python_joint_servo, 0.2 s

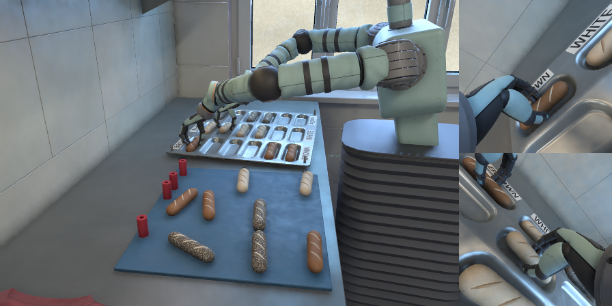R joints 92 42 -94 85 66 -61 97, 629 -90 783, 0 0 -100, 100 6 0, 28, tips 13 18 104, 18 59 105, 3 59 105. L joints 88 32 -84 64 70 -64 88, 687 88 783, -1 0 -100, -100 -7 1, 28, tips 13 -18 105, 18 -59 105, 3 -59 105. Torso joints 179. Base. Camera 185 1257 1270, 28 -88 -39, -95 -30 -1
right.servo_j([1.606, 0.726, -1.649, 1.476, 1.149, -1.072, 1.699])
right.gripper.move(0.028)
right.move_thumb(0.013, 0.018, 0.104)
right.move_index(0.018, 0.059, 0.105)
right.move_middle(0.003, 0.059, 0.105)
left.servo_j([1.537, 0.563, -1.474, 1.109, 1.217, -1.122, 1.530])
left.gripper.move(0.028)
left.move_thumb(0.013, -0.018, 0.105)
left.move_index(0.018, -0.059, 0.105)
left.move_middle(0.003, -0.059, 0.105)
torso.move(0.179)
base.move(0.000, 0.000, 0.000)

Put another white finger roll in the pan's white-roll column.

right.servo_j([1.607, 0.728, -1.648, 1.476, 1.153, -1.071, 1.694])
right.gripper.move(0.031)
right.move_thumb(0.013, 0.017, 0.104)
right.move_index(0.018, 0.060, 0.105)
right.move_middle(0.003, 0.060, 0.105)
left.servo_j([1.539, 0.562, -1.473, 1.107, 1.220, -1.124, 1.527])
left.gripper.move(0.032)
left.move_thumb(0.013, -0.016, 0.105)
left.move_index(0.018, -0.062, 0.105)
left.move_middle(0.003, -0.062, 0.106)
